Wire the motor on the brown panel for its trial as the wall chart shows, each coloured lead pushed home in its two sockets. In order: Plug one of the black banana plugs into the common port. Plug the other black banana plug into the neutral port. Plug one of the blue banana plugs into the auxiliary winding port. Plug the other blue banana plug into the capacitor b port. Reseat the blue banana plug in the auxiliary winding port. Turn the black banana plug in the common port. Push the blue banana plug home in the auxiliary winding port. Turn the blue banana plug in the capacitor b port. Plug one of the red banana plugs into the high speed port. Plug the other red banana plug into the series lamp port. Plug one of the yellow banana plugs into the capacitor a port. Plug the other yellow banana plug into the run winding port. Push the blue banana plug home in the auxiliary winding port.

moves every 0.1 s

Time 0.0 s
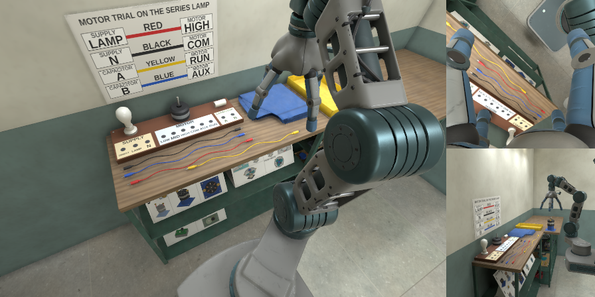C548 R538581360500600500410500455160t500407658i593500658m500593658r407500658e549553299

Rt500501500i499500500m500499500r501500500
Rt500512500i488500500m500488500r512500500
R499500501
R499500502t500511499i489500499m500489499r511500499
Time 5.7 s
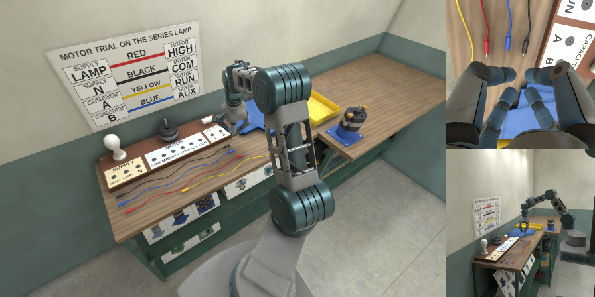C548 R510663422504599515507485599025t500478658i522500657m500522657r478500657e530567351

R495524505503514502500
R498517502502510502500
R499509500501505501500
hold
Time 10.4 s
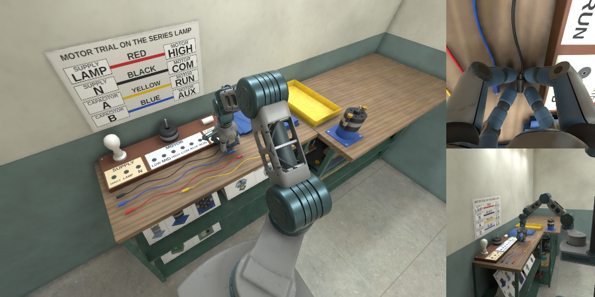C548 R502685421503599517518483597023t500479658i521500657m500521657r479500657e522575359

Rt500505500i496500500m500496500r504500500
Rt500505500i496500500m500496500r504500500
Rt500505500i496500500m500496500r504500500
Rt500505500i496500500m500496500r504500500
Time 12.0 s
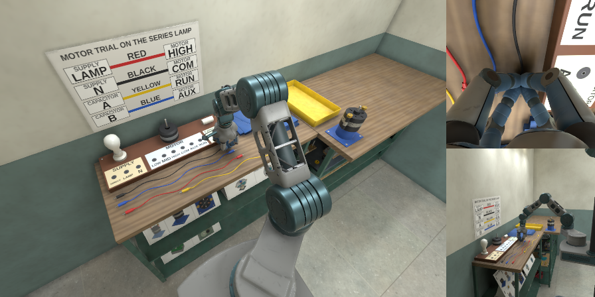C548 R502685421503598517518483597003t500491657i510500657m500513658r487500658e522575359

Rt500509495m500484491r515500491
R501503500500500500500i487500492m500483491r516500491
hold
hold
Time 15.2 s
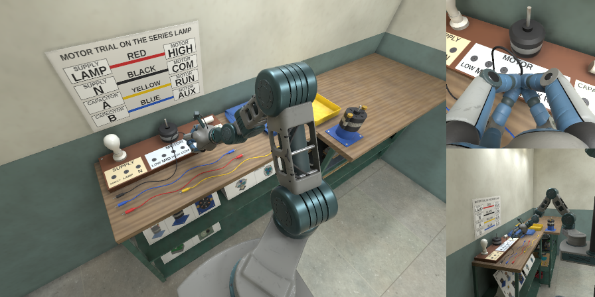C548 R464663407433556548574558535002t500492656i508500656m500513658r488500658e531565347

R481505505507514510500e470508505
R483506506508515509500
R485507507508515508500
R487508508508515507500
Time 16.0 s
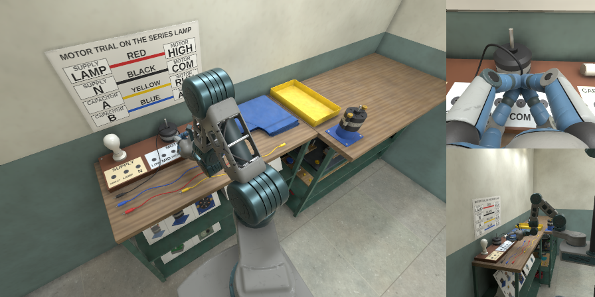C548 R454666412446530579570568522001t500492656i508500656m500513658r488500658e491574357

R498504502504506502500
hold
Rt500512493i483500489m500478486r522500487
Rt500510494i486500491m500481488r519500489
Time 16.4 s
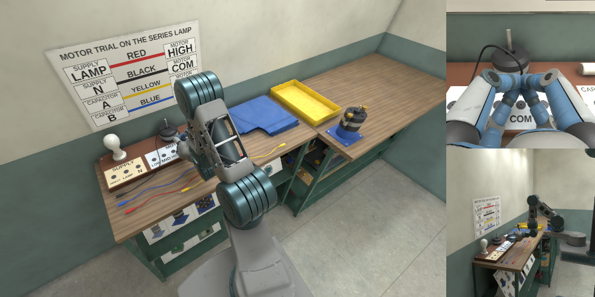C548 R454667413448527581570568521001t500492656i508500656m500513658r487500658e485577360

hold
R501501500
R503507497498500499500
R503512495497501498500e494504503
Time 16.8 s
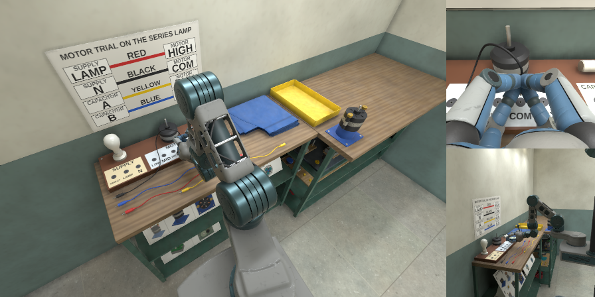C548 R455669412449529581571568520002t500492656i508500656m500513658r487500658e485578361

R502512497e492506504
R500509499499500499500e495506504
hold
R501501500
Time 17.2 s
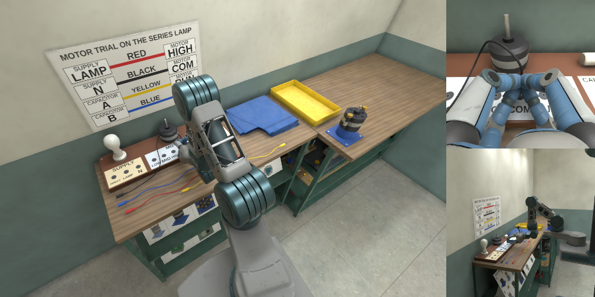C548 R455672412450531581572567519002t500492656i508500656m500513658r487500658e483580362

hold
hold
hold
R500501500499500501500
R499503501499499501500
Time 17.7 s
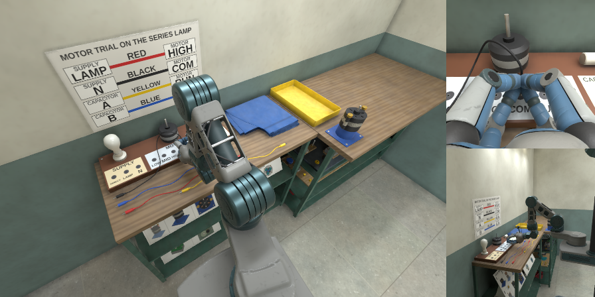C548 R455673412450531580571568518002t500492656i508500656m500513658r487500658e483580362

R499504501
R499503501
R500503500
R501504500t500512493i483500489m500477486r522500486
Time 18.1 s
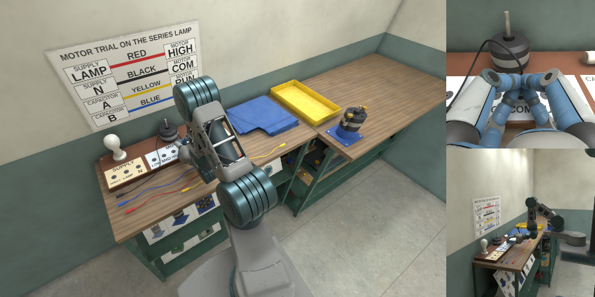C548 R455674412449531580571568519002t500492656i508500656m500513658r487500658e483582363

Rt500513492i481500487m500475485r524500485
R500503500t500515491i478500485m500473483r526500483
hold
hold
R501504500
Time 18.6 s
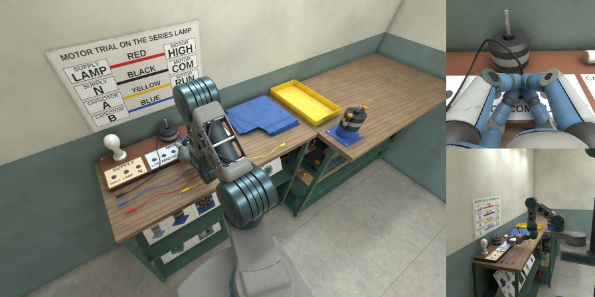C548 R455674412449531580571568519002t500492656i508500656m500513658r487500658e483582364

R501505500
R501505500
R501505500
R501506500
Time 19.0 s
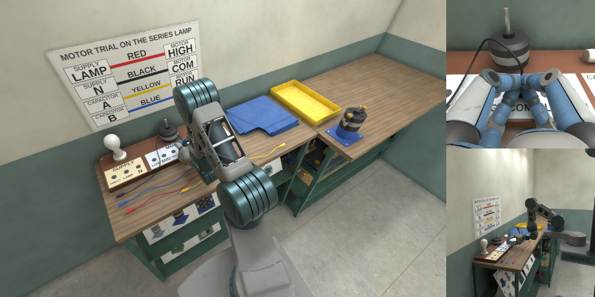C548 R455675412448530580570568519002t500492656i508500656m500513658r487500658e483584364

R501506500
hold
hold
R500503500
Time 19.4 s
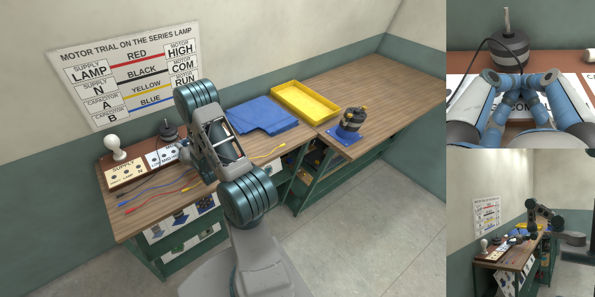C548 R455675412448530580570568520002t500492656i508500656m500513658r487500658e483584365

R500501500i479500486
R501500500t500509494i486500490m500480488r519500488
Rt500497499i500500498m500495496r505500496
Rt500489501i510500501m500505499r495500499
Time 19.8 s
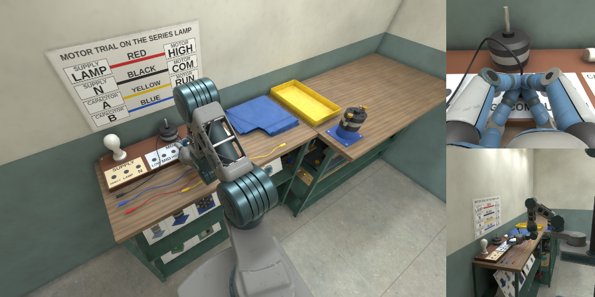C548 R455676412449531580571568519003t500491655i509500655m500513657r487500657e483583364

Rt500488502i512500502m500507499r493500500
Rm500506501
R499500500t500497501i504500501
Rr499500500
Rt500496500i504500500m500505500r496500500
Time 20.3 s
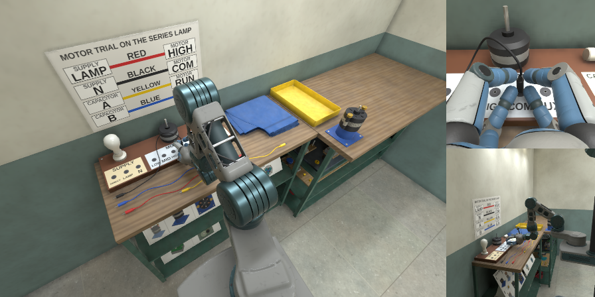C548 R455676412449531580571568519020t500480658i519500657m500519658r480500657e483583364

R500500501498497499500m500504500
R501500503497494497500
R504499504496492497500
R503500502495492496500
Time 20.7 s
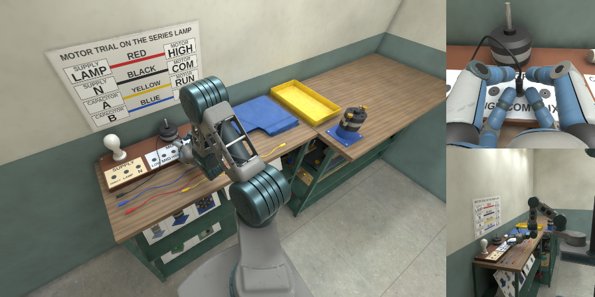C548 R455676413444536575572566521028t500476657i523500657m500523658r477500657e491581360

R502499500493490495500
R500499499493487494500
R499497498493485494500
R498497501492483492500
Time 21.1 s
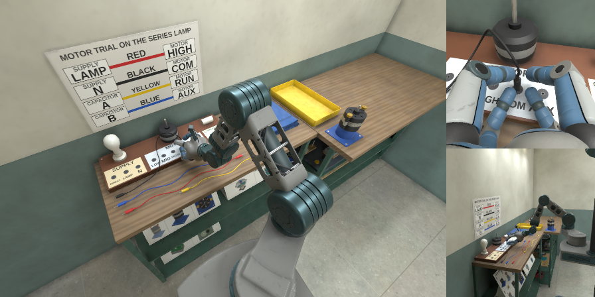C548 R456676414438547563573562527028t500476657i523500657m500523658r477500657e514579355

R498498503491479489500
R500497505491475486500
R500497506491473483500
R499497506493473481500
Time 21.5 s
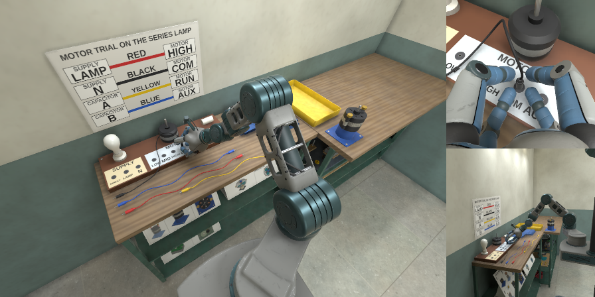C548 R455676414433566535574551544028t500476657i523500657m500523658r477500657e525577357

R499498505495474480500
R498499504497474479500
R496499503499475479500
R495499503501475478500
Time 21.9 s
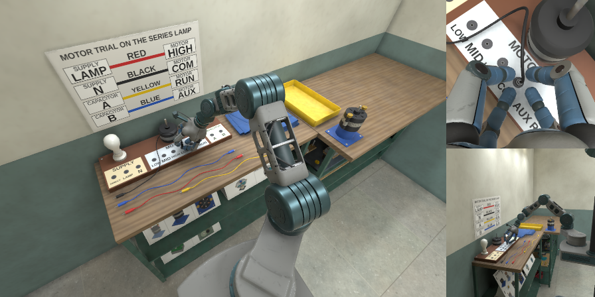C548 R455676415448585509565532569028t500476657i523500657m500523658r477500657e520578362

R496499502504475478500
R495499501506476478500
R495499500508477478500
R494499500510478479500
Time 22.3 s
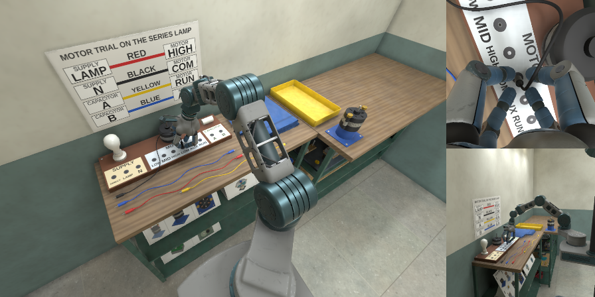C548 R454676416475597503544508590028t500476657i523500657m500523658r477500657e508580362

R495500499510481482500
R497500498509485486500
R498500499505492492500
R499500500502497497500
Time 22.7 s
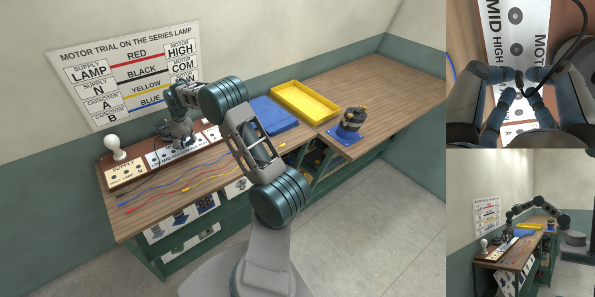C548 R453676415492599511523491597028t500476657i523500657m500523658r477500657e500579358

hold
hold
hold
hold
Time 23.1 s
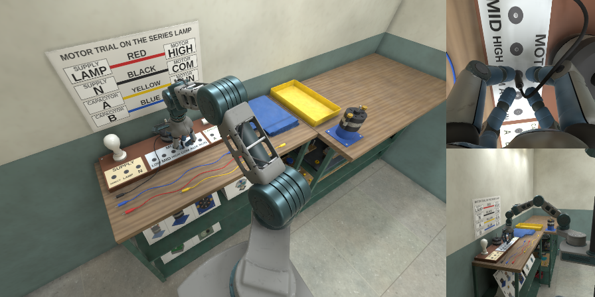C548 R453676415493599511523491597028t500476657i523500657m500523658r477500657e499579358

Rt500505500i496500500m500495500r505500500
Rm500494500
Rt500505500i496500500m500494500r505500500
Rt500505500i496500500m500494500r505500500
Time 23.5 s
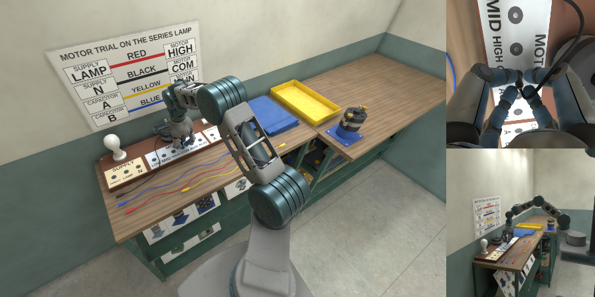C548 R453676415493599511523491597017t500482657i520500657m500517658r482500658e499579358

Rt500505500i496500500m500494500r505500500
Rt500505500i496500500m500494500r505500500
Rt500501500i495500500m500494500r505500500
Ri495500500m500499499r501500499
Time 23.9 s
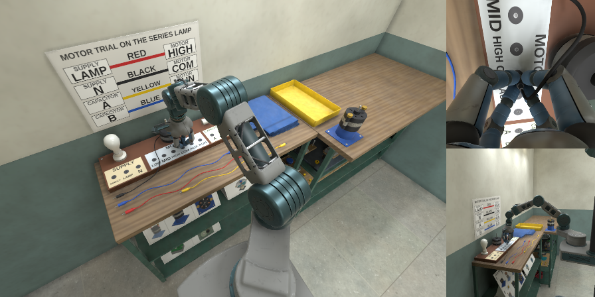C548 R453676415493599511523491597009t500485658i515500657m500512659r486500658e499579358

Rt500499499i495500500r500500499
Rt500504498i496500498m500493497r506500497
Rt500512494i485500491m500481490r518500491
Rt500517491i478500485m500474484r526500485
R500500500500499500500i479500486
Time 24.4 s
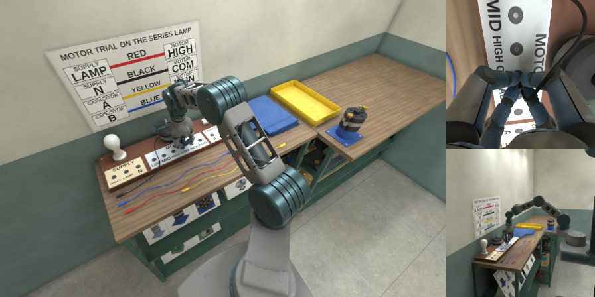C548 R453676415493599511523491597005t500486657i512500657m500511658r487500657e499579358

R500499500501487498500m500476485
R500499500502473497500
R499500500503462496500t500516491i478500486m500474484r525500485
R500500501504456495500t500518490i475500484m500472481r528500482e502505500
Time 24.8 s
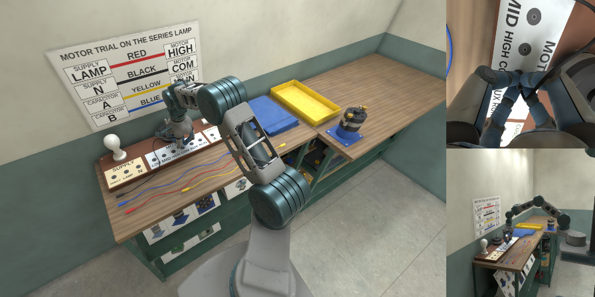C548 R453676415493599511488488599005t500486657i512500656m500510658r488500657e499579358

R500502501504454494500t500520488i473500481m500469478r530500479
R501504501503454494500t500521487i471500479m500468476r532500477
R501506501503457495500r532500478
R501508501503463496500i472500480m500468477
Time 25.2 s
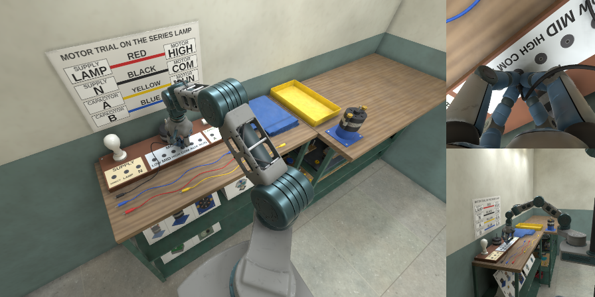C548 R453676416493599512429486569004t500487656i511500656m500510657r488500657e500581358

R502510501502478497500
R501511501501492498500
R501511501500499499500
hold
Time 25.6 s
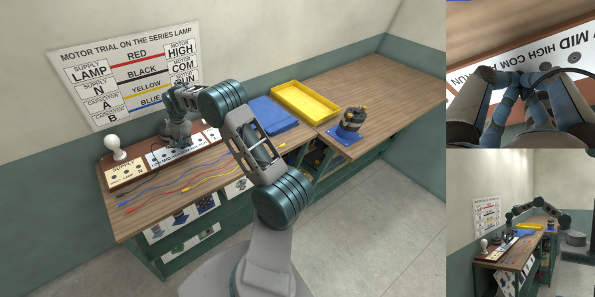C548 R452677416492599512416487553004t500487656i511500656m500510657r488500657e499581359

hold
R502504502
R502502502t500520488r531500478
R502501502t500515492i480500487m500477484r524500485
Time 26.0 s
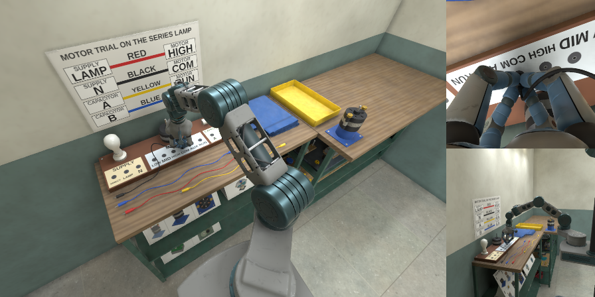C548 R453677415493599512416487553004t500487656i511500656m500510657r488500657e500581358

Rt500504497i494500496m500494494r508500494
Rt500496501i505500501m500506500r496500500
Rt500495501i506500501m500507500r494500500
Ri507500502m500507501
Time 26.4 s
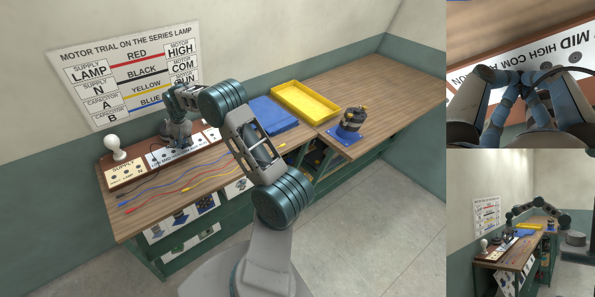C548 R453677415493599512416487553012t500483657i515500657m500515657r485500657e500581358

Rm500504501
Ri503500501r499500500
Rt500501500i500500501
R499500499i499500500
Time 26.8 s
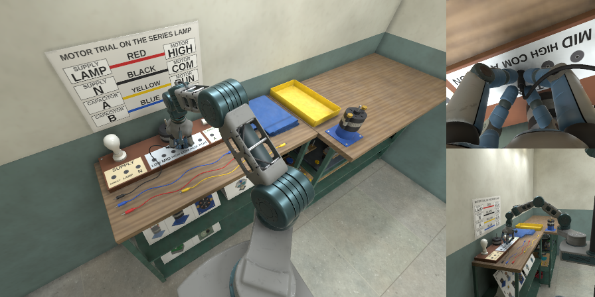C548 R453678416493599512417487554018t500482657i520500658m500519658r482500657e500581358

Rm500499500
hold
hold
hold
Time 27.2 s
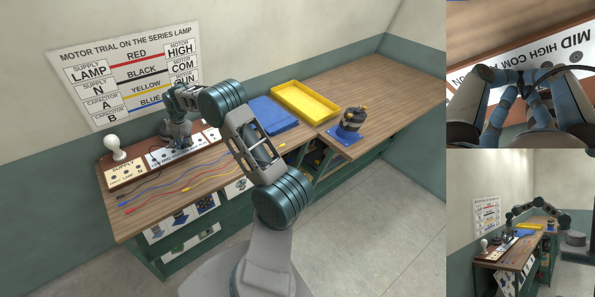C548 R453678415493599512417487554016t500482657i519500658m500518658r482500657e499581358

R501489498500498500500t500495500i504500500m500504500r496500500
R501476496500497500500
R500464492
R496458486499499500500t500499500
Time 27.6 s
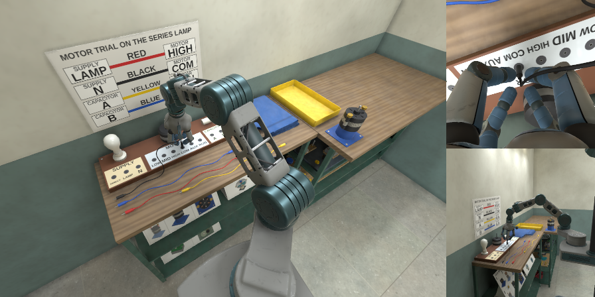C548 R453666413492599512415487551025t500478657i522500658m500521658r478500657e502577355

R486457476500495499500e503483480
R477459468501489498500
R468467461502480498500
R463477457502473497500
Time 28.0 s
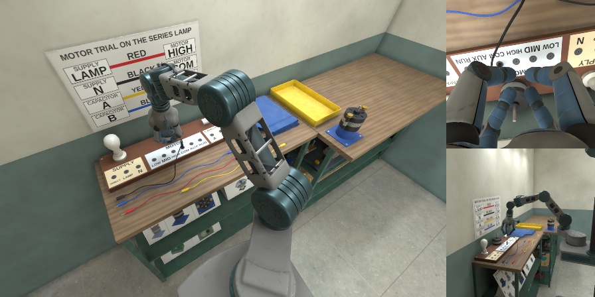C548 R443651399491599513406488532025t500478657i522500658m500522658r478500657e502569346

R460485456503468496500
R459490456503466496500
R458495455502464497500
R458499456502463498500
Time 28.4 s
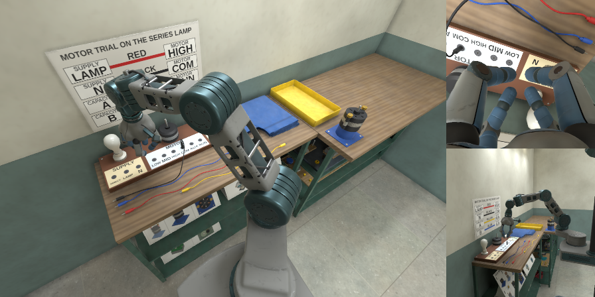C548 R425647380490599512402492481025t500478657i522500658m500522658r478500657e494567338

R458505456502462498500
R458510457502462498500
R459517459501462499500e476512492
R462523462501463499500e476516493
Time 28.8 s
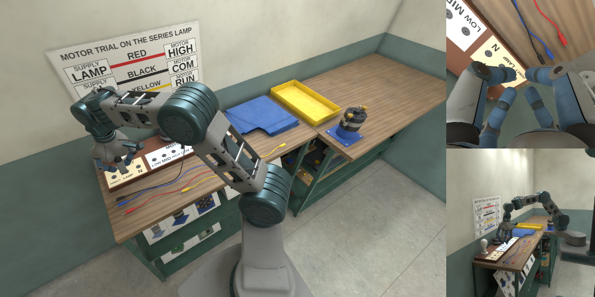C548 R408652362487599508427496432025t500478657i522500658m500522658r478500657e484569333

R470530469500465499500
R478533477500467500500
R488531488499469500500
R496525496499474500500
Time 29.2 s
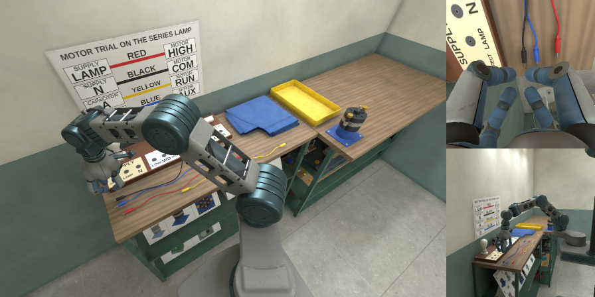C548 R400665353486599501467497406025t500478657i522500658m500522658r478500657e475576333

R499515500499484501500
hold
hold
hold
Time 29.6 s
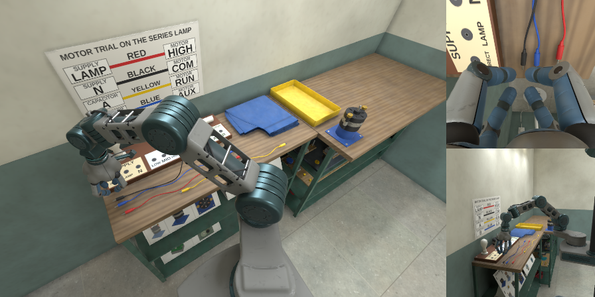C548 R400668353485599499476496403025t500478657i522500658m500522658r478500657e474578334

R501508501499502499500
R503516502499503498500
R504522502498503498500
R504525502497503498500
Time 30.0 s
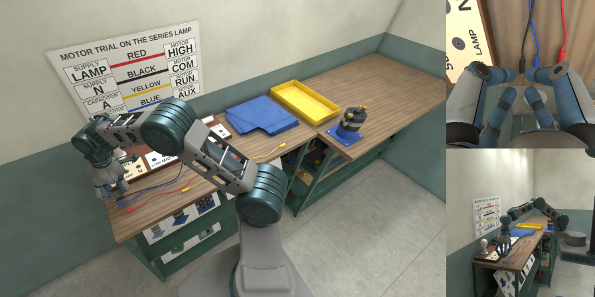C548 R401675353488599497472494404025t500478657i522500658m500522658r478500657e472580335

R504524502497503499500
R503522501497503499500
R503517501
R501513501
